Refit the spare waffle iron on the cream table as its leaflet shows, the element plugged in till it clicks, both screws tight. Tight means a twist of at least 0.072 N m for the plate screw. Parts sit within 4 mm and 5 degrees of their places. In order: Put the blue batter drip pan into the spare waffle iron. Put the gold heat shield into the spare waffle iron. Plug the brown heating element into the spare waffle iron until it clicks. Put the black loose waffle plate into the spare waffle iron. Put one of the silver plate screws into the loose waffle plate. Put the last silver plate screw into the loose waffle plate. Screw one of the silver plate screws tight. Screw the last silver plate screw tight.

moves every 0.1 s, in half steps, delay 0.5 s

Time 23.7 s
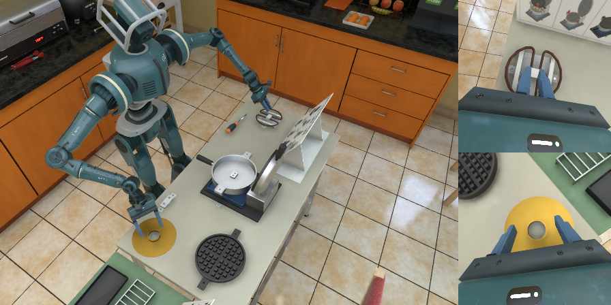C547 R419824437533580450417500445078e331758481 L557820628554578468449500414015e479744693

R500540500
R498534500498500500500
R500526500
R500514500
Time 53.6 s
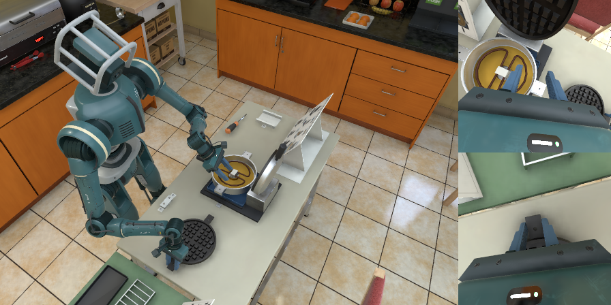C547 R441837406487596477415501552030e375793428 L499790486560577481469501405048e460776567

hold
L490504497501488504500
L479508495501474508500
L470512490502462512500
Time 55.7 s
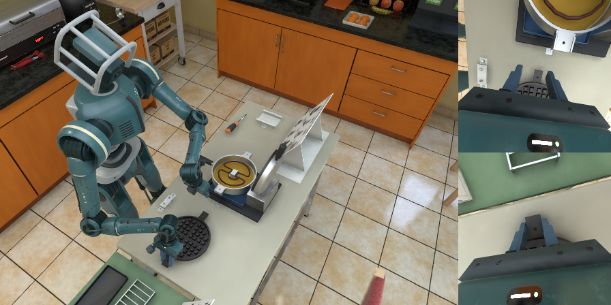C547 R436837409486596477415500552030e369793429 L470809473515596523583500445048e463759537

L502508500
hold
hold
R500498500502498500517 L501514492500502500500
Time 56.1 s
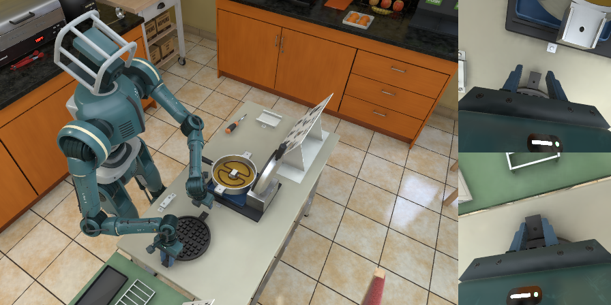C547 R436837409486596477415500552030e369793429 L473825470513596523586500448048e459762533

L500528486500504502500
L498530488
R500500498 L501528494
R494502489 L502524498
R487502479 L500520500
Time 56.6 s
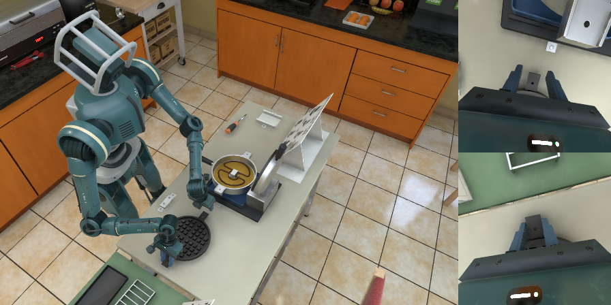C547 R436837409486596477415500552030e369793429 L474827470514597522585500448048e458763532

R485502480500502500500
R488500483
R492500489 L500500500
hold
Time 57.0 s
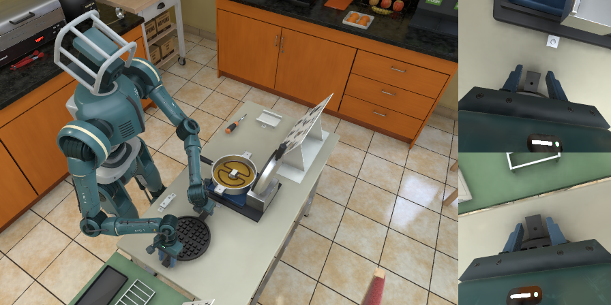C547 R436837409486597478414500552047e369793429 L474833468513597522585501447048e454763528

hold
hold
R500500500500500500460 L500500500500500500460
R500500500500500500460 L500500500500500500460
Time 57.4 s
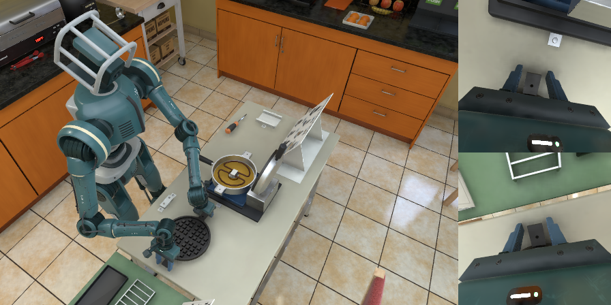C547 R434837405486597478415500552047e367792427 L474836468513597522585501447048e453764527

R500500500500500500460 L500500500500500500460
R500500500500500500467 L500500500500500500465
hold
hold
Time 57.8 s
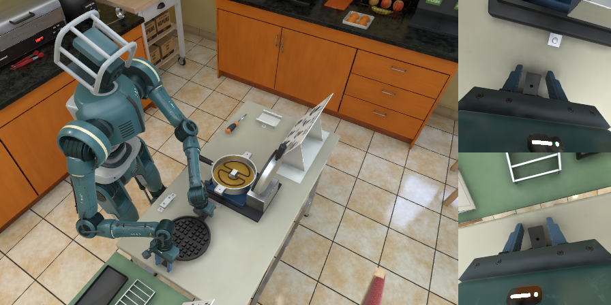C547 R433837404486597478415500552046e367792427 L474836468513597522585500447048e453764527

R498488502 L498486500
R494464503 L496462503
R492440503 L492440503
R491428505 L491428505
R493424507500498498500e494466442 L491424505
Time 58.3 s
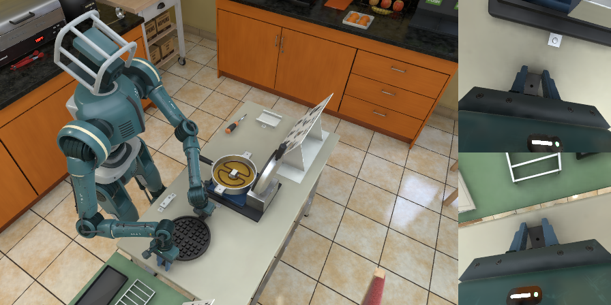C547 R433837404486597478415500552030e367792427 L474836468513597522585500447030e452764527

R493418509e489420386 L489416508
R490410513e495390374 L487408510e534464516
R498416534502498500500e517394399 L498412529500500500500e548446530
R512432561e543412430 L511428555e560438555
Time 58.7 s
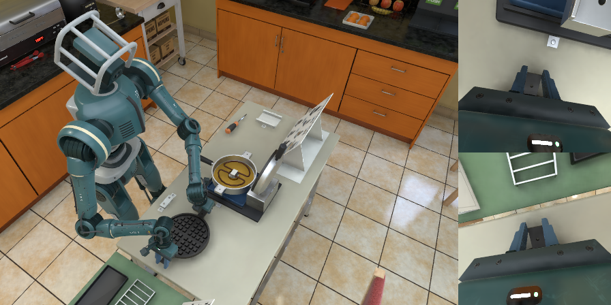C547 R432831405486597478415500553030e366792426 L473829468514597522584500446030e456763530

R527458581e567440461 L526454575e560438573
R536482592e583468487 L536480586e552448586
R543494595502496500500e590484506 L538494592498498502500e538470592
R545496595e593490518 L539498594e524486594
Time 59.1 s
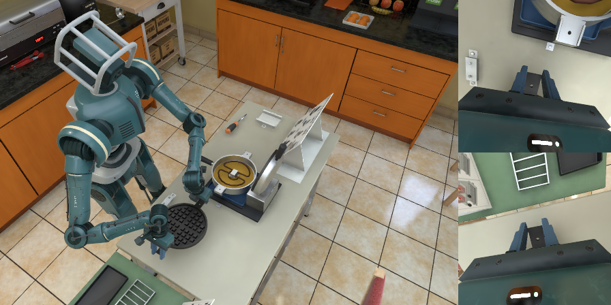C547 R430813406487597478415500553030e365777406 L471812470514597522585500447030e462758534

R545498597e594492526 L541498593
R545498595e594494536 L543498593
R547496595e590492543 L544498591
R549496594502496498500e591480547 L544498591
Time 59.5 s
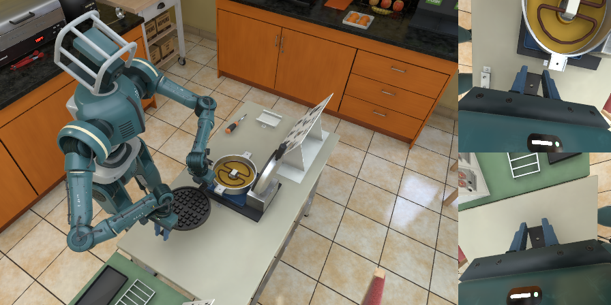C547 R435803422486597478415500553030e379764397 L476802486514596522584500446030e475746550

R549498592e589468549 L546498591502498502500
R550498592e588460553 L548498588
R550498590e586450559 L550500588500498500500
R550498590e579448564 L548500586
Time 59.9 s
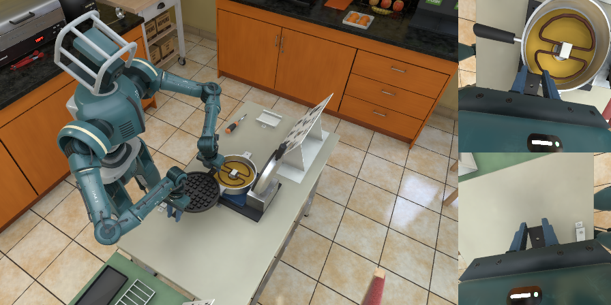C547 R445803443486596478415500552030e400762403 L485802507514597521585500447030e478744571

R547502583e565454566 L545504579
R540508571e551470566 L539510569
R532510556e533488554 L529512555
R524510543 L522510542
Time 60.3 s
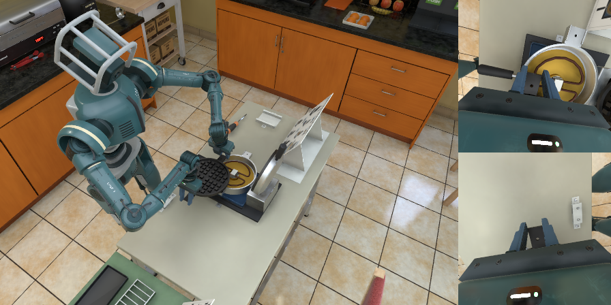C547 R456804463486596477414500552030e420756414 L495802527513597522585500447030e477741590

R513506524502498500500 L511506523
hold
R500498502 L500498498
hold
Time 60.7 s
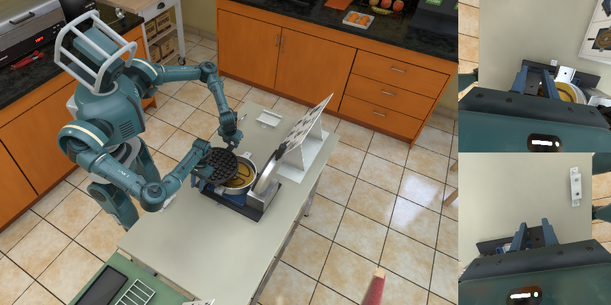C547 R466805480486596477414500551030e434747429 L506804545514597522585500447030e473739603

R500496502 L502498498
R513496492 L515498490
R528496482 L530500480
R541496472 L543500472
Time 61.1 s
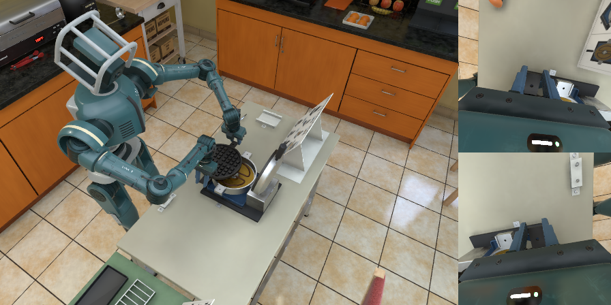C547 R469807486486597478414500551030e437747435 L509806551514597522585500448030e471739607

R548496467 L550500469
R546496468 L548500469
R541498472 L543500474
R531502478 L534502481
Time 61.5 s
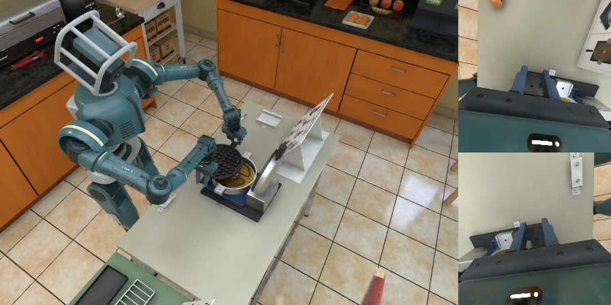C547 R470807486486597478414500551030e437747435 L510806550514597522585500448030e471739606

R522504485 L524506487500498500500
R511504490 L513504494
hold
hold
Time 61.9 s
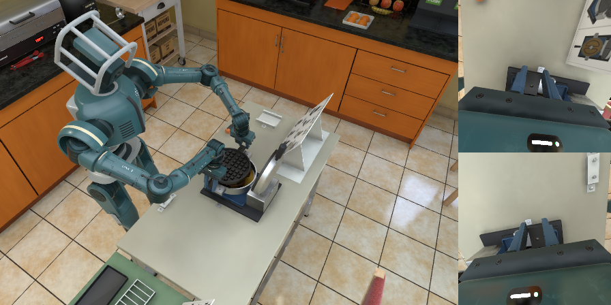C547 R480807479486597478414499551030e438745436 L520807543513597521585500447030e475740596

R498502498 L500500500
R499508496 L502506500
R499512496 L500508500
R498510498 L500506502
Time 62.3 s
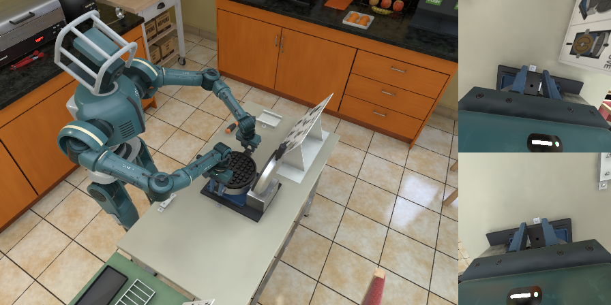C547 R485808476486597479414499551030e438745437 L525808540513597521585500447030e477741591

L498502502
L498500502
hold
hold
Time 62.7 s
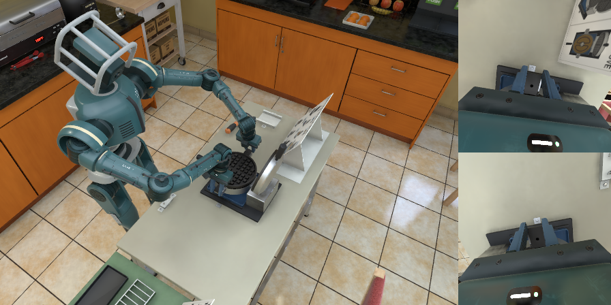C547 R486809476487597479414499551030e438746437 L526809540513597521585500447030e477741590

L500496500500500500500
hold
hold
hold
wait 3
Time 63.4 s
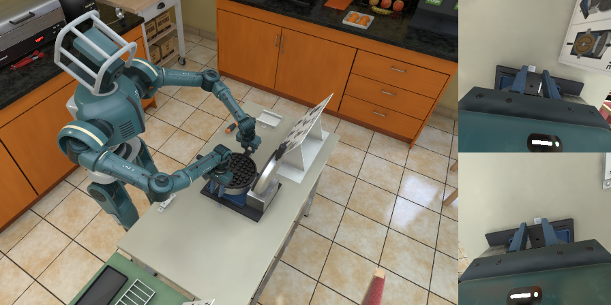C547 R486810476487597479414500551030e438746437 L526810540513597521585500448030e477742590

hold
R498502498498500500512 L500500500500500500512
hold
R498502498
hold
R500496500 L498496500
R500472500 L498474500
R495452495502496500500 L494454497500496500500
R479452477504482499500 L468454484500484500500
R460466455506466499500 L437466468498468500500
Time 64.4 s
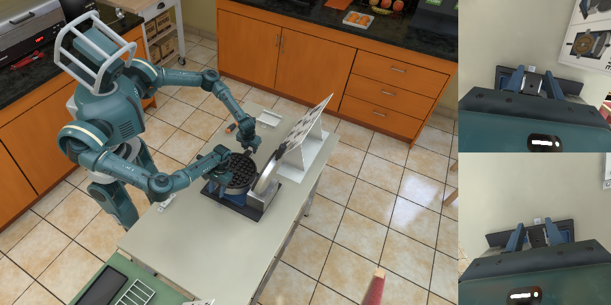C547 R485811476487597478414500551042e438746437 L526810540514597521585499448042e477742590

R443482433508448499500 L411482453494456501500
R429498421510436499500 L396496445492448501500
R422506415512434500500 L389500442492444501500e500518484
R420506414512432500500 L387502440494444501500
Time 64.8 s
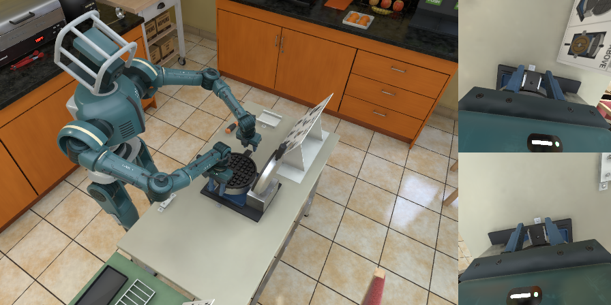C547 R485805475488597478413500550042e438744435 L525804540513597521586499449042e477740591

R420508416510432503500e393480411 L387504438494444501500
R421510418509432505500e389474424 L389506438492442499500
R423510419509434507500 L391512440492442499500
R425510423509438507500 L393518437492444497500
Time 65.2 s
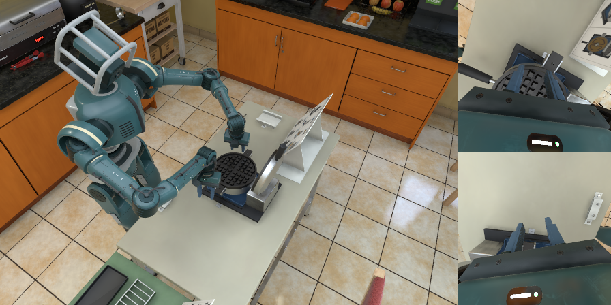C547 R473801462497598481401500515042e427741415 L507800531506598520597498477042e477741590

R435508432509444507500 L395526437493444495500
R446506443507454505500 L397530437493444495500
R458506455504464503500 L397532437493442495500
R467506466504472503500 L399534439493442495500
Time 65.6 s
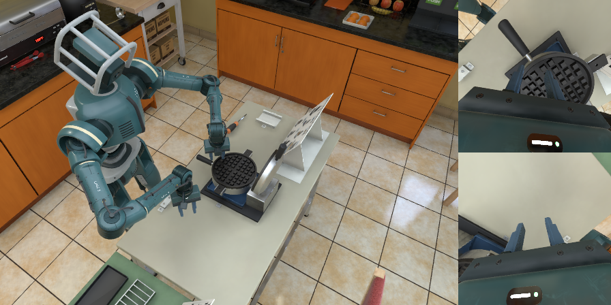C547 R456803443503599489407499464042e404737395 L482800518499599516598498520042e476747585

R482502482502484502500 L406544444493444495500
L417556450493446495500
R502500500 L435566464495450495500e457548465
L452568476497458494500
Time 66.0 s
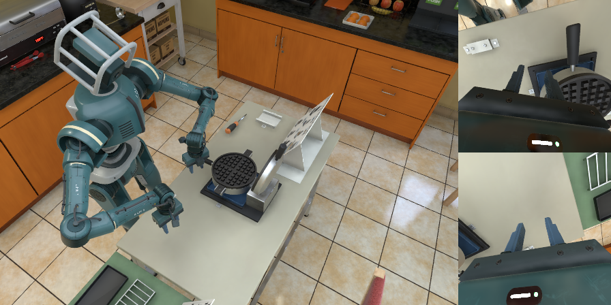C547 R441804428502600497429499429042e381733387 L459806504496600509581498559042e473757574

L467560482497468494500
L476544487497476496500
L489522495
hold
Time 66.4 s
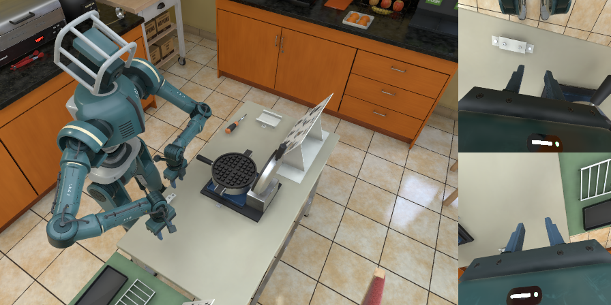C547 R437805424501600499439500420042e374732386 L438815492497600503549499587042e465770561

L500500500500500500500
L500500500
L500504500500500500478
L498516500
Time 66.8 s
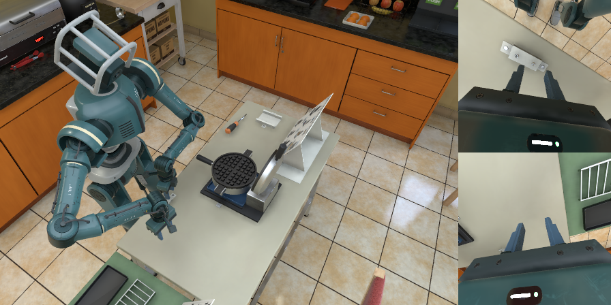C547 R437805424501600499439500421042e375732386 L430828487500600501525499597042e457778557

L496524501
L498524498
L500518498
L500508500
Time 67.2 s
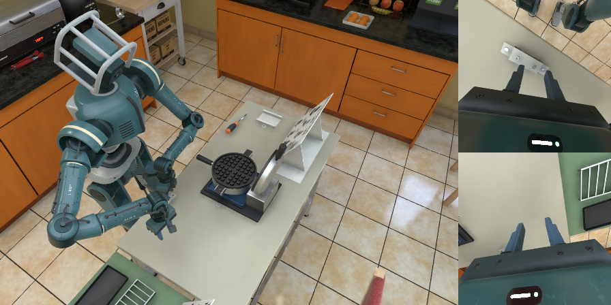C547 R437805424501600499439500421042e375732386 L430829487500600501523499597042e457778557

hold
hold
R498500500500500502478 L500500500500500500480
hold
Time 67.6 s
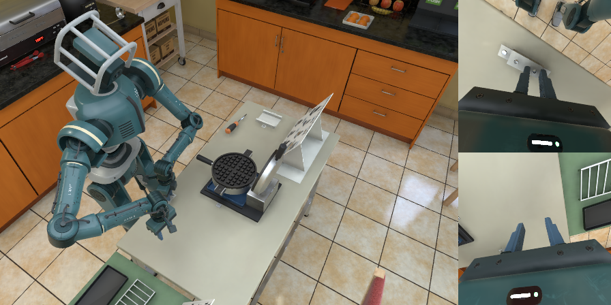C547 R437805424501600499439500421042e375732386 L429834487500600501523499597020e455779558

R500500500500500500500
hold
hold
L500492500
L500478500
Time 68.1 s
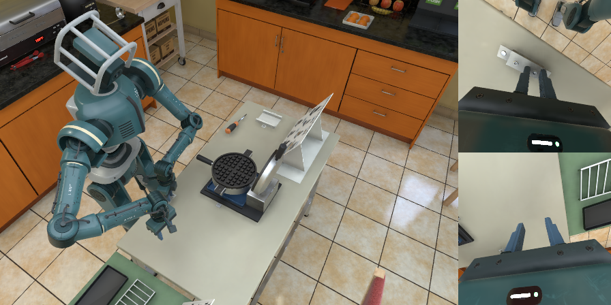C547 R437805424500600499439500421041e375732386 L429834487500600501523499597018e455780558

L506464503500492500500
L515454508500482500500
L526442515500470500500e518486514
L535432522500460500500e525480519
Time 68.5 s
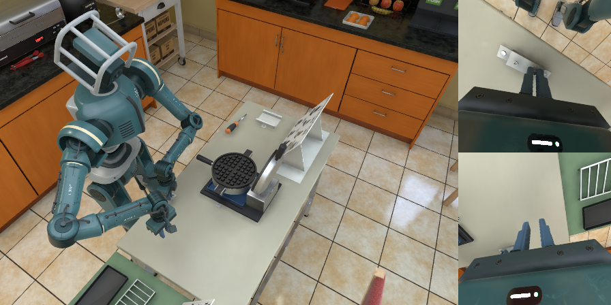C547 R437805424500600499439500421020e375732386 L429834487500600501523499597008e455780558

R498502514500494500500 L548426528500450498500e544456525
R493508537500486500500 L563424536500440498500e565426534
R486514560500478500500 L578432544500436500500e563418550
R482516575500472500500 L589446549500438502500e547430564
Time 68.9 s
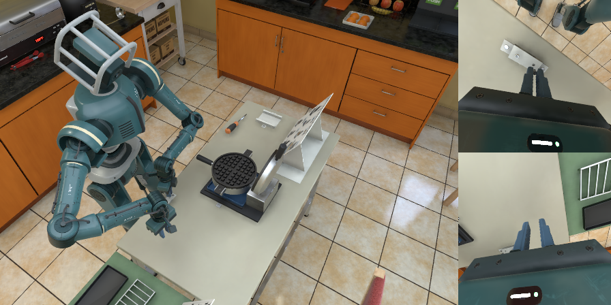C547 R437805424500600499439500421020e375732386 L431827488500600500517500599008e457779558

R479516587500468500500 L596460552500438500500e527450569
R476520596502464500500 L600470553502438500500
R475524598502462500500 L602478553502438500500
R475528598500462502500 L604488555500438498500
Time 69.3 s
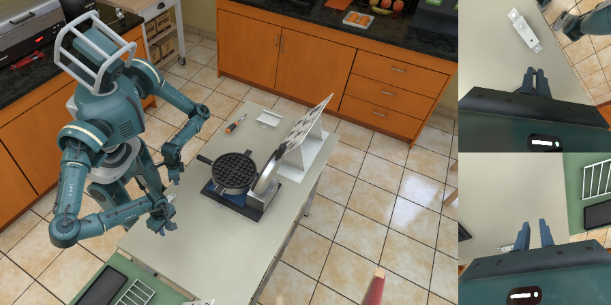C547 R436806427501600499443500418020e376733386 L441811494501600500480500598008e466769564

R478536594500462502500 L604496555500440498500
R479546587502462500500e571544547 L604500555502440498500
R482552575502466500500 L604502553502438498500
R484550561500470500500 L604502553500438498500
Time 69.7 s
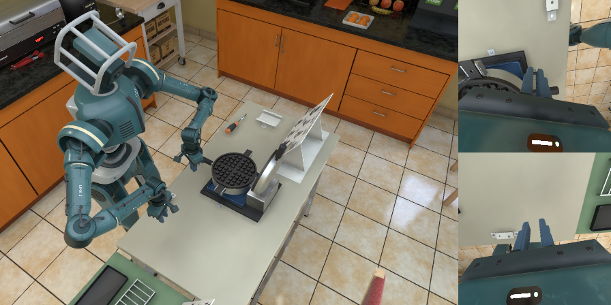C547 R432810446501600500465500406020e387738388 L462801505499600500437499578008e473757579

R486542548500476500500 L602502553500442498500
R491532538502482500500 L595502550500446498500
R495520523502488500500 L584508541502450498500
L573516531502456498500
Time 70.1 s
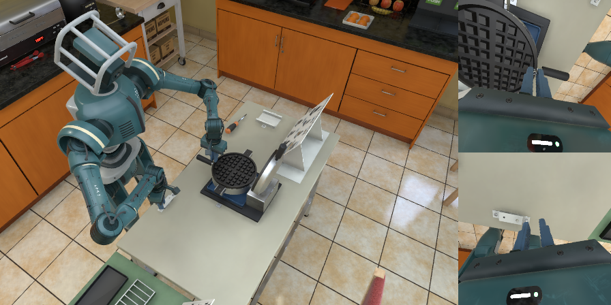C547 R427818467500600500493500400020e403748397 L485800517499600500409499540008e472754591

L557520521500466498500
R500500500 L542518515500476498500
L525512509500486498500
hold
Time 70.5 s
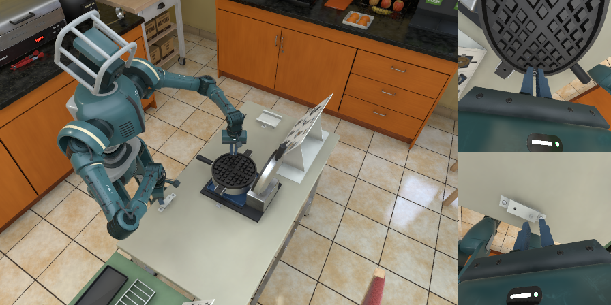C547 R424828478500600500512500401020e411756406 L507800528499600499400499496008e472753595

L500502500500498500500
hold
hold
R504510499
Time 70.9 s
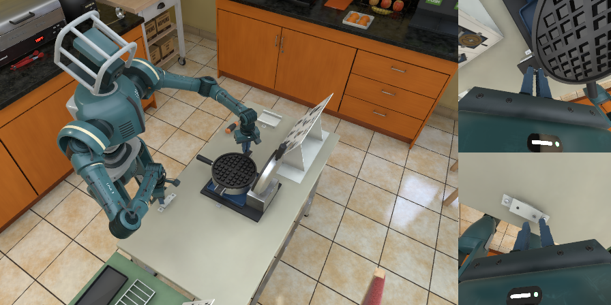C547 R424829479500600500515500401020e411757407 L521804534500600500405500469008e472753592

R508528499
R508534501
R504526501
R502516500
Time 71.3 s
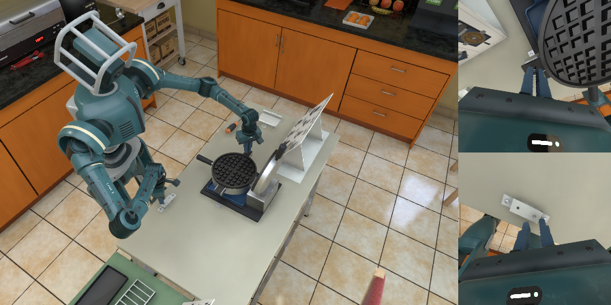C547 R424829479500600500515500401020e411757407 L522804534500600499406500466008e472753592

hold
hold
R498500500500500500480
hold
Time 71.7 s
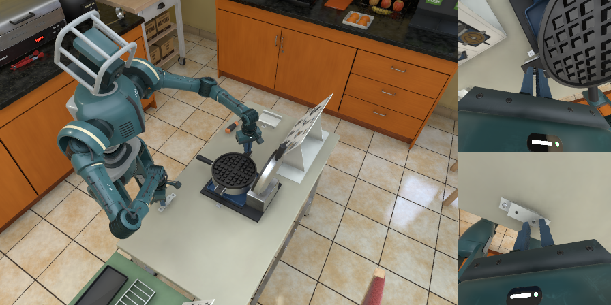C547 R425833479500600500514500401020e411758408 L522804534500600499406500466008e472753592

hold
hold
hold
R502490500
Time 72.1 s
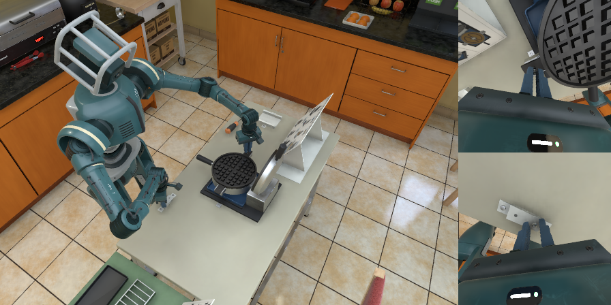C547 R425835479500600500515500401020e411759408 L522804534500600499406500466008e472753592

R502476500
R504460499500498500500
R510448501500494500500
R521434503500492500500
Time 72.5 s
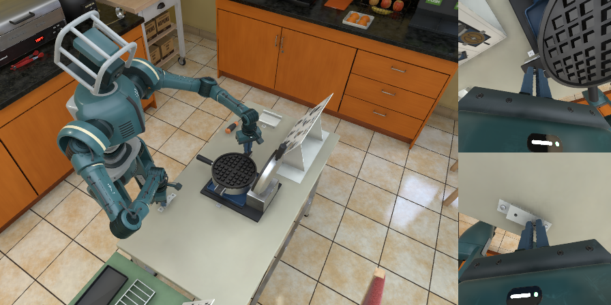C547 R425835479500600500515500401008e411759408 L522804534500600499406500466008e472753592

R529420502498488500500
R545412504498486500500
R565412506500484500500
R587424505500482500500
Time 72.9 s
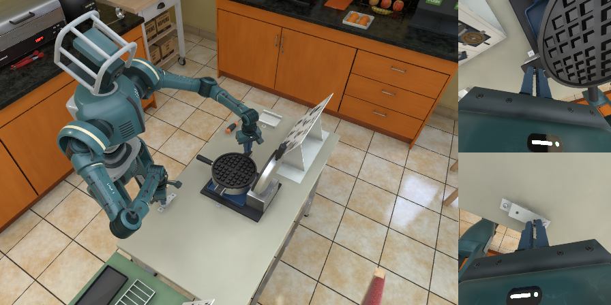C547 R425830479500600500515500401008e412757407 L522804534500600499406500466008e472753592

R605444504500482500500
R616466505500484500500
R620484504500484500500
R620496504500484498500
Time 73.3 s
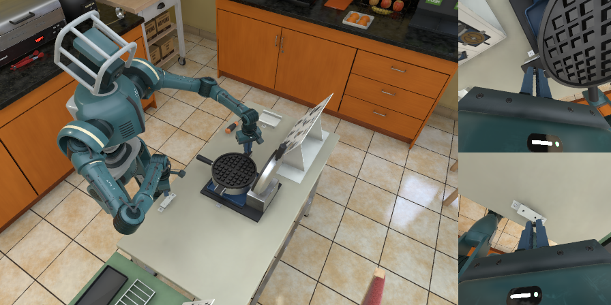C547 R432813480500600500523500403008e417748407 L522804534500600500406500466008e472753592

R618500505500484498500
R603508503500486498500
R587518503500488498500
R565526502500490498500
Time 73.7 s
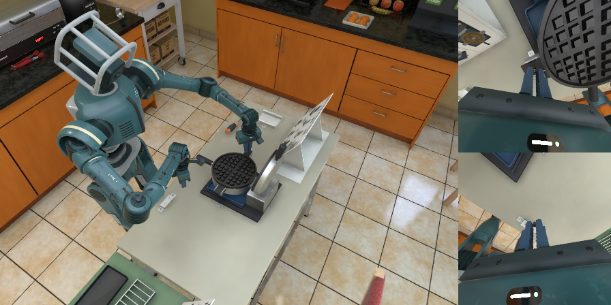C547 R454800481499600500536500407008e425738412 L522804534500600500406500466008e472753592

R547528502500492498500
R526522501
R510510501
hold
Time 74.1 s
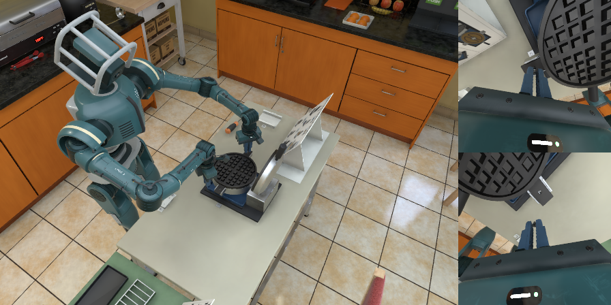C547 R479800482499600500547501412008e434737423 L522804534500600500406500466008e472753592

R500500498
hold
hold
R500504500 L502504498
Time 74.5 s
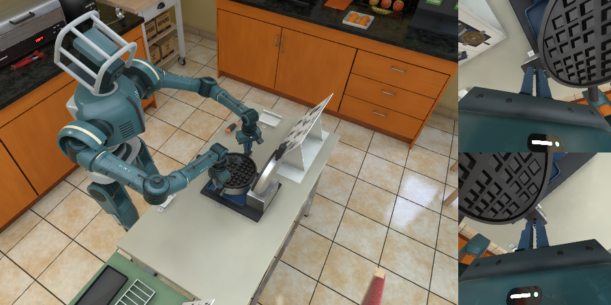C547 R489805482499600500552501414008e437739430 L522804534500600499406500466008e472753592

R500508502 L502508498
R500510502 L502512498
R500510500 L500512500
R500510500 L500510500
R500510500 L500510500
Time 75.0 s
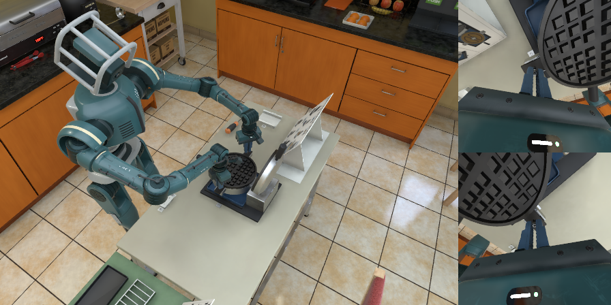C547 R490805482500600500552500414008e437740430 L522805534500600499406500466008e472753592

R500510502
R500508500
R500504502
hold
